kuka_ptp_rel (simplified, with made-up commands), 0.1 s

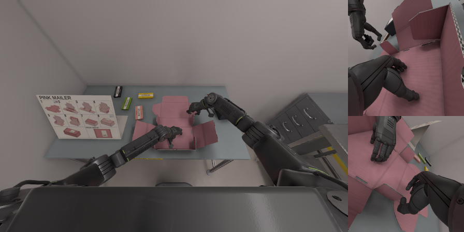R joints 46 24 -58 54 86 -53 -77, 580 -131 80, 14 -2 -99, 15 99 0, 12, tips 14 22 90, 14 56 91, 5 36 62, -8 34 56, -18 33 50. L joints 22 18 -59 82 26 -43 1, 439 -14 15, 1 0 -100, -64 77 -1, 68, tips 13 1 105, 18 -80 106, 4 -79 105, -11 -80 103, -23 -80 90. Torso joints 928. Base. Head 0 56. Camera 122 0 736, 56 0 -83, 0 -100 0

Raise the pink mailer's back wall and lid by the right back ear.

R: PTP_REL {A1 -0.15, A2 -0.77, A3 0.26, A4 -1.69, A5 0.31, A6 0.24, A7 -1.40}
R: GRIP(8.2)
R: SET_thumb({thumb_x 0.0, thumb_y 1.3, thumb_z 0.1})
L: GRIP(73.2)
